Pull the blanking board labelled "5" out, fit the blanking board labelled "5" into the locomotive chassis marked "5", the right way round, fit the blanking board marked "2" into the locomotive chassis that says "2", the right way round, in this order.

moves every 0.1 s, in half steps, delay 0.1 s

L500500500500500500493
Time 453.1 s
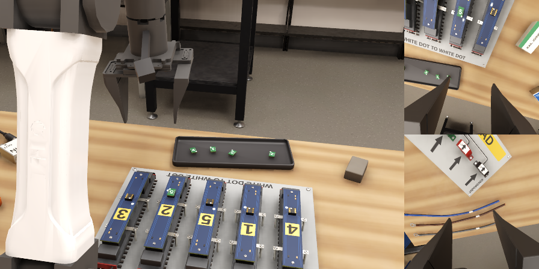C533 R626585369499600498402499518075 L481587394501600499401501517075

L502500499503516500500
L502498496507538499492
L504500486508572501500
L509502471508606501493
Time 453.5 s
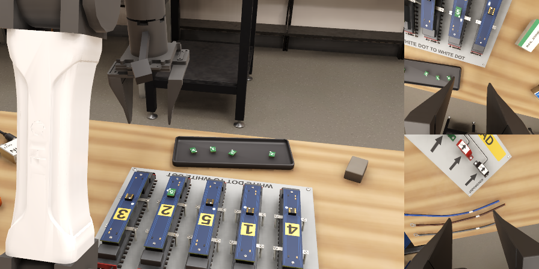C533 R626585369499600498402499518075 L481588394501600498404501526060

L517500459510632502500
L523500451510646502492
L525504449508652503500
L526508448508652503493
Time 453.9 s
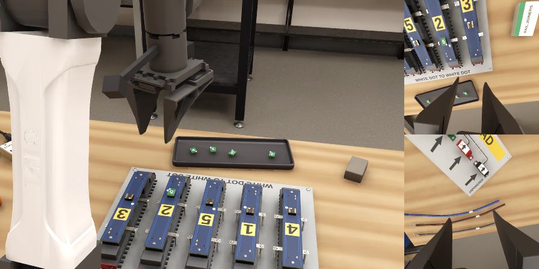C533 R626585369499600498402499518075 L484589386500600499428501570045

L526512448507650505500
L527518449507644505493
L526520454507630505500
L523522459507608505492
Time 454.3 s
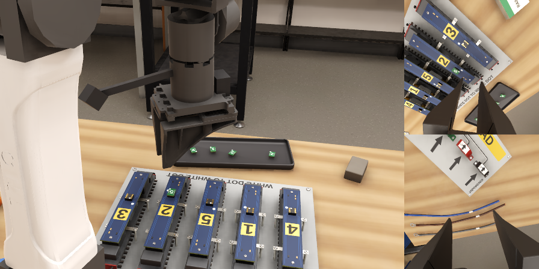C533 R626585369499600498402499518075 L489592375498600499488501599031

L516518470507580502500
L510514478507548502500
L505506490
hold
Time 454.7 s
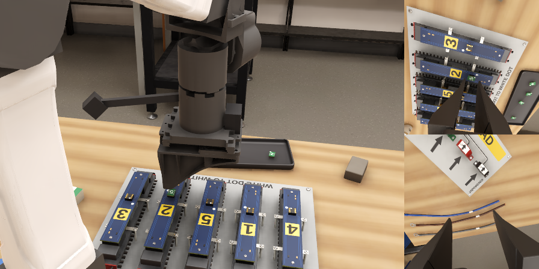C533 R626585369499600498402499518075 L491596368497600500526501597023

hold
L501498504
hold
L500498500
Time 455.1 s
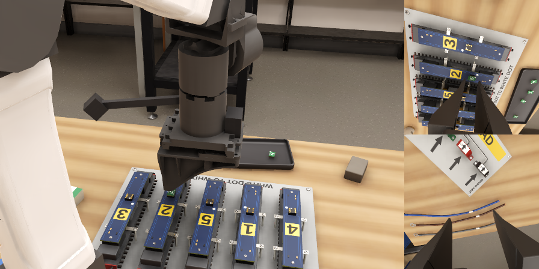C533 R626585369499600498402499518075 L491596368497600501527500596023

L500498500503504500500
L503506500500504500500
L507518499497504500500
L509526498494504500500
L507534496493506501500
L506536495
L503532495493506501500
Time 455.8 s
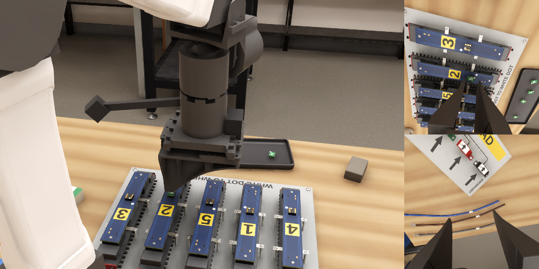C533 R626585369499600498402499518075 L491598369497600500527501596023

L505524496
L505518496
L503516495496504501500
hold
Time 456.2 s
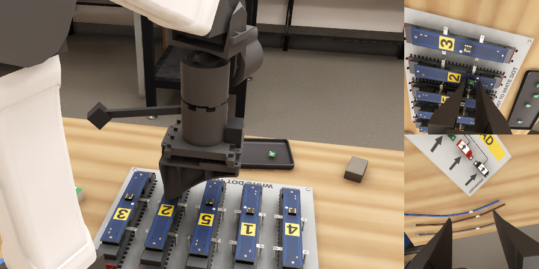C533 R626585369499600498402499518075 L491600368496600499528502596023

hold
hold
hold
L502506499497502500495
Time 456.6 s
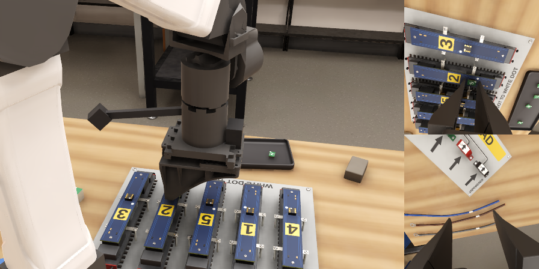C533 R626585369499600498402499518075 L491600368496600499528502596023

L500500500500500500486
L498498501
L501496502502500499500
L501488502
L500478500502500499494
L500468500
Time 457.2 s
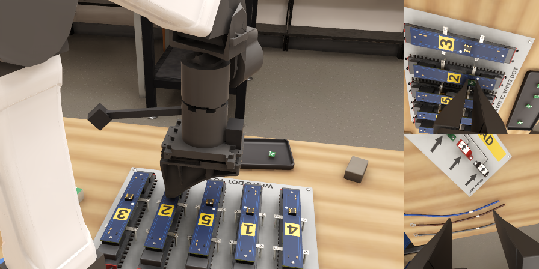C533 R626585369499600498402499518075 L491600368496600499527502596014

L500460500
L501452502503500497500
L503450503
L503458503505500496500
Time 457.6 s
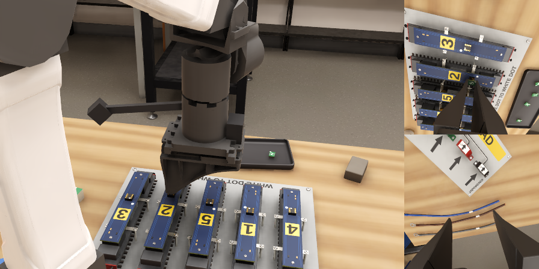C533 R626585369499600498402499518075 L491597369496600499527502596014

L500472500
hold
L501484502
hold
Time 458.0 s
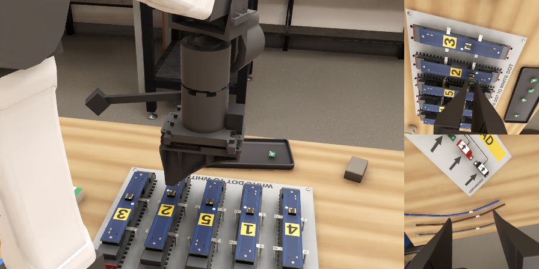C533 R626585369499600498402499518075 L491595368496600499527502596014

hold
L506492500504476499500
L508498493501448502500
L508500491503412503500
L509500489504384505500
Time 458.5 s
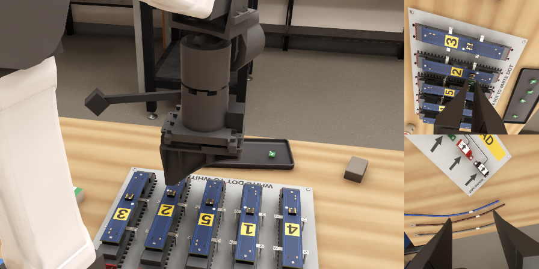C533 R626585369499600498402499518075 L491594368496600499522502597014

L512500489505366506500
L516498491507358505500
L522496492505352503500
L529498491504352502500
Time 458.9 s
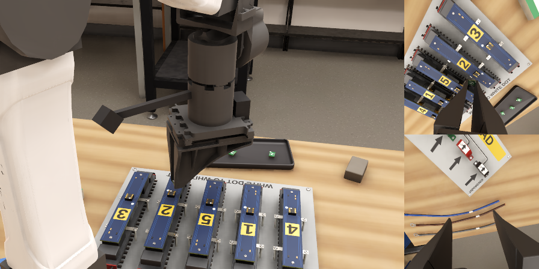C533 R626585369499600498402499518075 L493594367496600498473500596014

L530498489503350500500
L530498489501350502500
L528496486503350500500
L527494485503350500500
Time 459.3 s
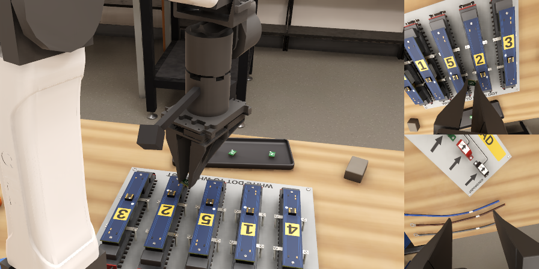C533 R626585369499600498402499518075 L496594366496600498421498561014

L529496491503350497500
L531496496505352496500
L530496498506350495500
L531498499506350495500
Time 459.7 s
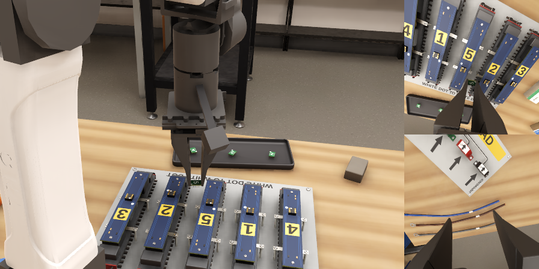C533 R626585369499600498402499518075 L499594365497600498400497492014

L531500502506350495500
L530502503505350496500
L528506505503356495500
L525510502503366495500
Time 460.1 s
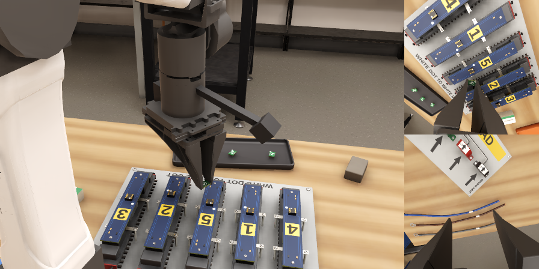C533 R626585369499600498402499518075 L502595364498600499424498434014

L521510497503386495500
L517510495502410496500
L514506495502442496500
L512504495502470496500
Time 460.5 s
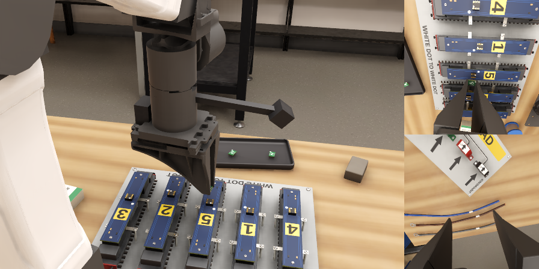C533 R626585369499600498402499518075 L504596362499600499461498408014

hold
hold
hold
hold
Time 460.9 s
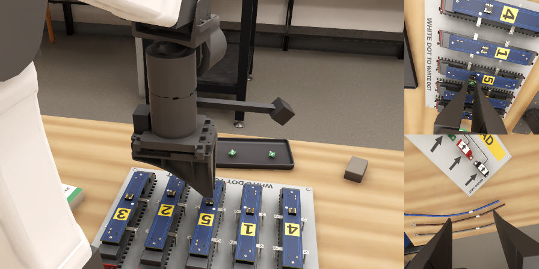C533 R626585369499600498402499518075 L504597362499600499473498404014

hold
L503508497500500500500
L502516499498500504500
L500520497
L500522497
hold
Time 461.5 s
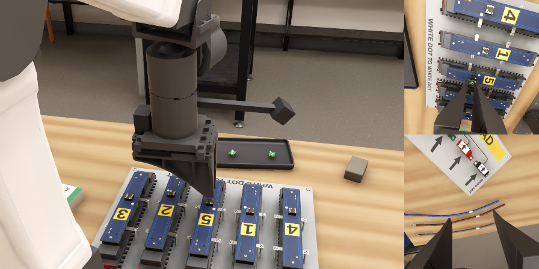C533 R626585369499600498402499518075 L504597362499600499473499404014

L500518497
L500514497498500504500
hold
hold
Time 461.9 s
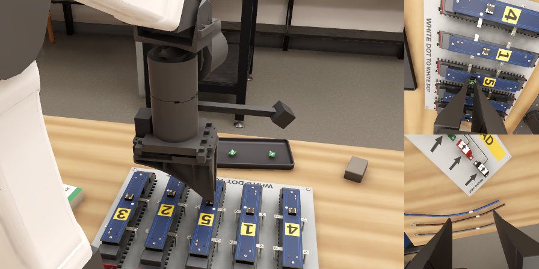C533 R626585369499600498402499518075 L504599362499600499473498404014

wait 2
L500512497497498503500
L499514498495500504500
hold
L497514497494500502500
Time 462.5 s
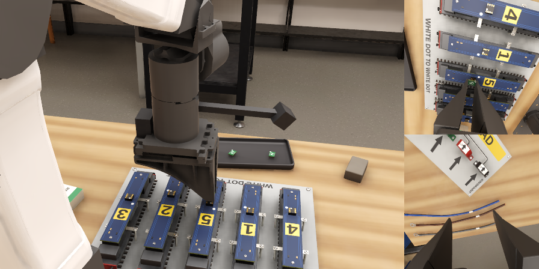C533 R626585369499600498402499518075 L504599362498600498473497404014

hold
L499510498
L500510497497500503500
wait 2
L496516495495500504500
L491524492495500507500
L484532488492500509500
L477540483489500515500
L464552473484502522500
L451564463481502530500
L439574455478502535500
L430580447475502541500
L429582446
L434572452479502537500
L457552469487502525500
L480530486494500511500
L494504500501500502500
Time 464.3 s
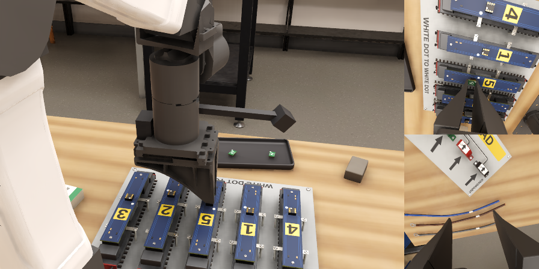C533 R626585369499600498402499518075 L504600362498600498473497404014

L505490506505500496500
L507486508505500496500
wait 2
L504484507505500496500
L502482506503500495500
L499486498502502496500
L496490493499502496500
L495492491
L495492491499500498500
hold
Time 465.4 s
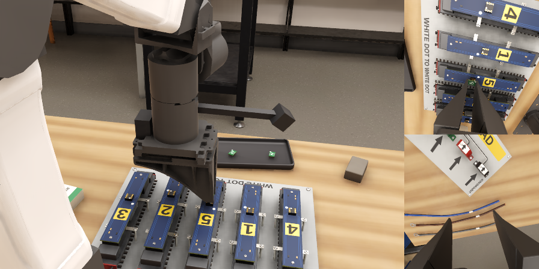C533 R626585369499600498402499518075 L504599362499600498473498404014

hold
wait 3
L503502497497500497500
L507508502496500498500
L507512502
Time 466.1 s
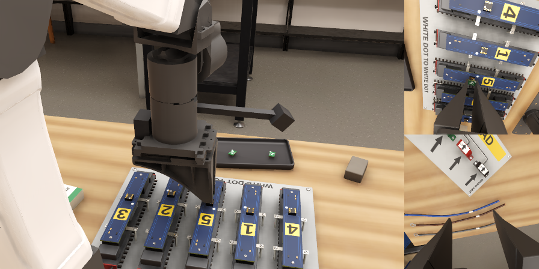C533 R626585369499600498402499518075 L504599362498600497473497404014

hold
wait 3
L509508508499500496500
L516508512500500494500
L520506517503500492500
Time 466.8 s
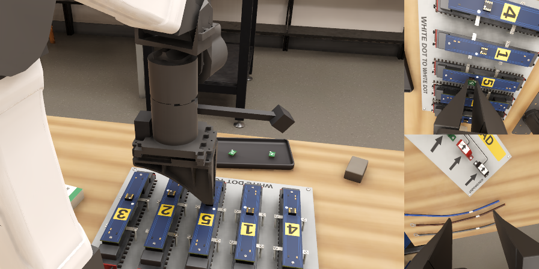C533 R626585369499600498402499518075 L504600362498600496473496404014

L523504520505500490500
L525500523506500489500
hold
L511506512503500497500
L494510500497500505500
L490512498495500507500
L490512498
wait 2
L493516495
L492522494
L486528491495500510500
L478538484493500514500
L466548476490500522500
L451560468485502529500
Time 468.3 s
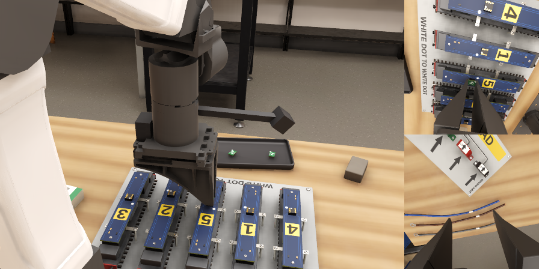C533 R626585369499600498402499518075 L504601362498600496472495404014

L440568462482502534500
L431576454479502540500
L429578453
L433572457480502538500
L458546476490502525500
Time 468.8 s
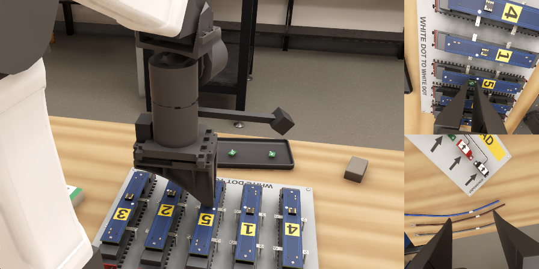C533 R626585369499600498402499518075 L504602361497600495472494404014

L482522492496500511500
L497498503504500502500
L505482509507500496500
L508476512509500495500
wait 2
L504488507504500499500
L501496502502500499510
hold
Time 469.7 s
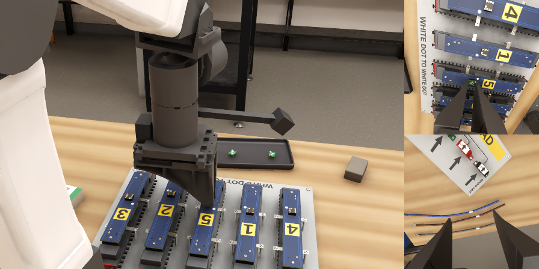C533 R626585369499600498402499518075 L504601362498600496472496404014

hold
L501498502500500500500
L500494500
L500476500
L503458503
L522452531500506503500
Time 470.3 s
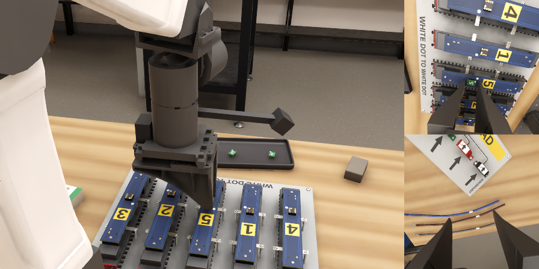C533 R626585369499600498402499518075 L504600361498600495472495404024

L547458566501510504500
L567478595500514506500
L579504609497516508500
L582520612495514507500
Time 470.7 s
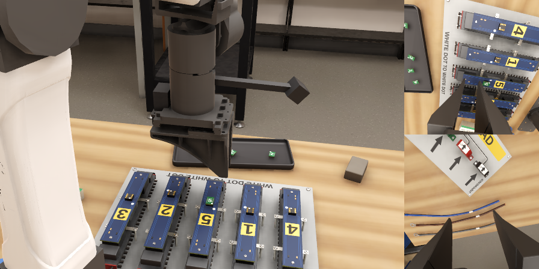C533 R626585369499600498402499518075 L511594372498600497470497405024

L583528613497514505500
L582540609500514506500
L577552603500514506500
L566560588500514506500
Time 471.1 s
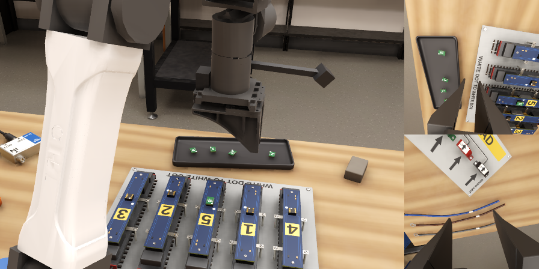C533 R626585369499600498402499518075 L524597391497600498465497406024

L555564572498512504500
L535556546
L520544525
L509530508
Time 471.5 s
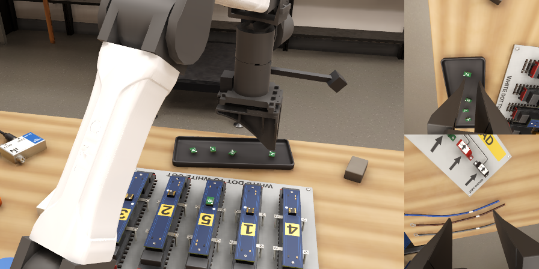C533 R626585369499600498402499518075 L533605403497600499462498408024

hold
L503512497498504504500
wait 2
L504518505501500502500
L504524510506498500500
L504530510
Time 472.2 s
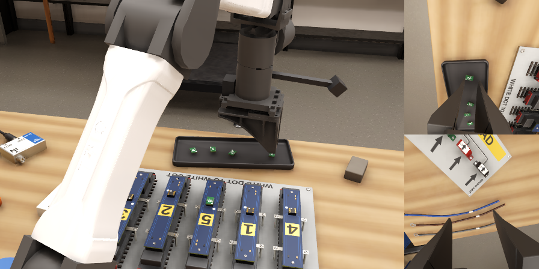C533 R626585369499600498402499518075 L533607403496600498461497408024

L502538509
L500534503
L500530503501498502500
hold
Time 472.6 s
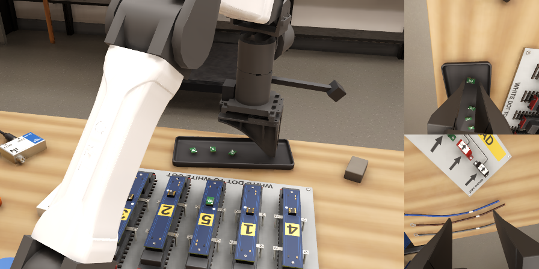C533 R626585369499600498402499518075 L534609404497600500462499408024

L499522498500498503500
L499518498
hold
hold
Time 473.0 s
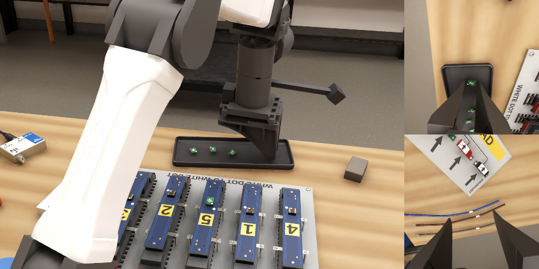C533 R626585369499600498402499518075 L534610405497600501462500408024

hold
L500506500498498501494
L501498502500500500485
hold
hold
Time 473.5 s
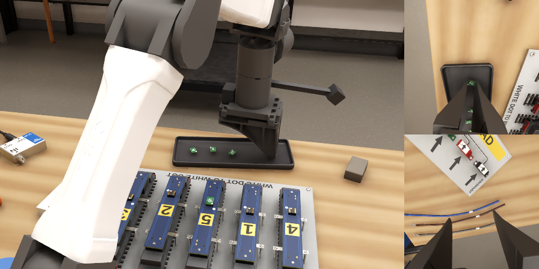C533 R626585369499600498402499518075 L534611405497600501462500408014

L501498502
L501496502500500500494
L501488502
L502478499
L503458500502500499500
L504442505503500497500
L505440506506500498500
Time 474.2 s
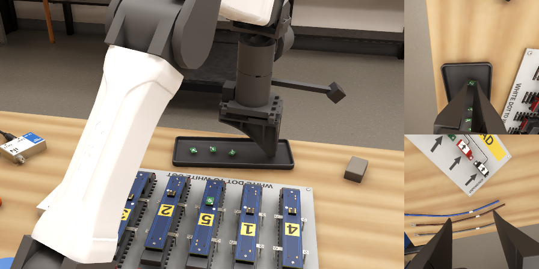C533 R626585369499600498402499518075 L534608405497600500462499408014

L505446506507500496500
L503458503
hold
hold
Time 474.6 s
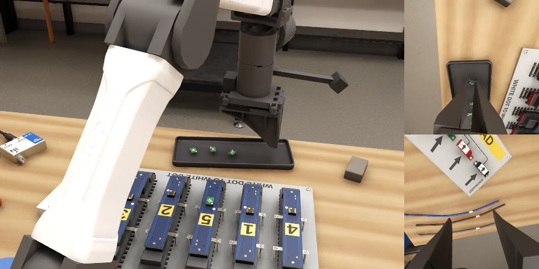C533 R626585369499600498402499518075 L534605405497600501462500408014

hold
L492464497503496497500
L477456486502494499500
L457432466
L436412445503496497500
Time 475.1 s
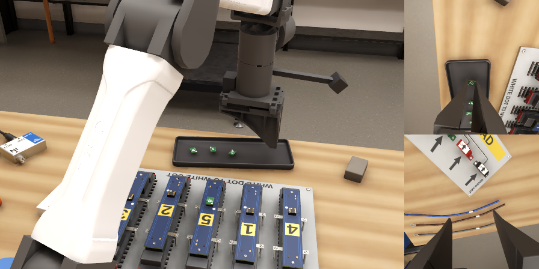C533 R626585369499600498402499518075 L533605405497600500462499407014

L410412427507494496500
L392426416510494494500
L380452403510496494500
L378478397507496496500
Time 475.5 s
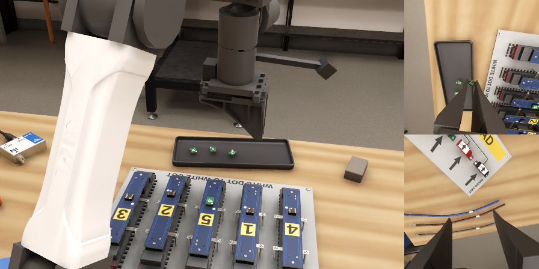C533 R626585369499600498402499518075 L523595395498600502465501406014

L385498396506498495500
L392508398505498496500
L405516410505498493500
L423520427505498493500
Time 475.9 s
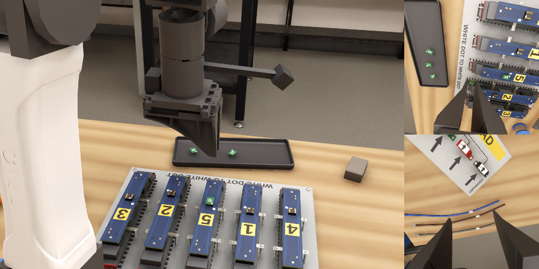C533 R626585369499600498402499518075 L504593377498600502469501405014

L448524450503498495500
L467524468
L486516483
L495508497505502496500
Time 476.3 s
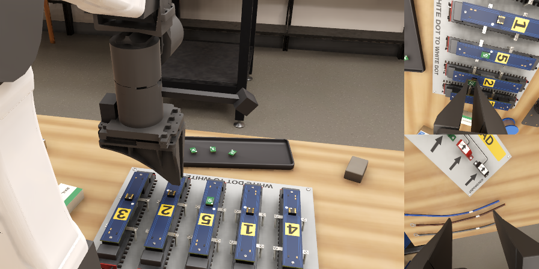C533 R626585369499600498402499518075 L492597366498600501472501404014

hold
hold
hold
hold
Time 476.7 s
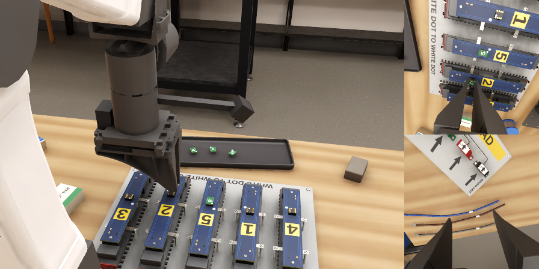C533 R626585369499600498402499518075 L492598366498600502472501404014

L500506497497500497500
L499514496496500498500
L496516495493500498500
L496518495
hold
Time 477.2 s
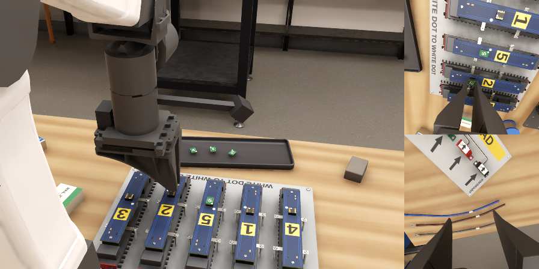C533 R626585369499600498402499518075 L492598366499600501472501404014

L497514497
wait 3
L496514493494500500500
L493516492493498501500
L493518492491498502500
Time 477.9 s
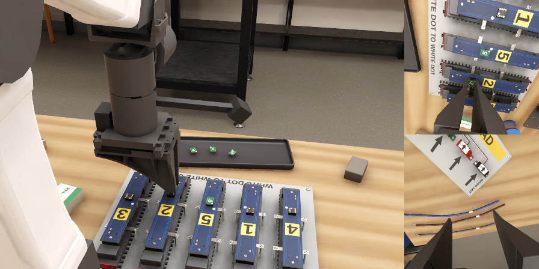C533 R626585369499600498402499518075 L491599366499600501472500404014

L493518492
L496516493493498501500
hold
hold
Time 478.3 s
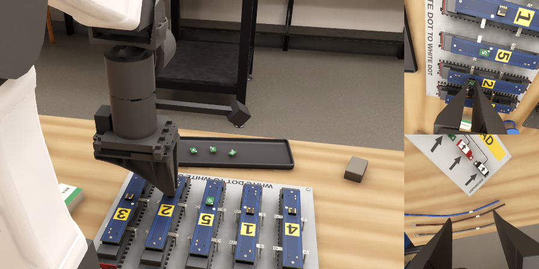C533 R626585369499600498402499518075 L491600366498600499473499404014

L495516491494500502500
L494522490494500505500
L490528485491502508500
L483536478488502511500
L472546468483502517500
L462556456477502523500
L454564447474502528500
L446572441471502531500
L445572440470504532500
